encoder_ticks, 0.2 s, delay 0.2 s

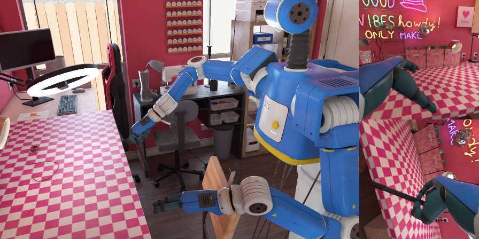R joints 57 77 -71 117 30 -52 42, 605 -281 160, 30 -36 -89, 88 46 11, 2, tips 19 33 107, 20 56 108, 6 45 63. L joints -2 23 13 127 49 -57 27, 538 241 214, 42 -63 -65, -90 -24 -35, 96, tips 15 12 123, 21 -106 124, 4 -106 125. Torso joints 781. Base. Camera 660 870 736, -20 -90 -38, -97 23 -3
2698,2920,1241,3374,2390,1451,2531,2,19,33,107,20,56,108,6,45,63,2024,2304,2196,3488,2608,1400,2358,96,15,12,123,21,-106,124,4,-106,125,781,0,0,2048

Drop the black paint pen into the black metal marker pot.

2699,2936,1231,3395,2373,1437,2523,0,19,33,105,20,51,105,7,45,63,2024,2305,2196,3488,2608,1399,2359,96,15,12,123,21,-106,124,4,-106,125,781,0,0,2048
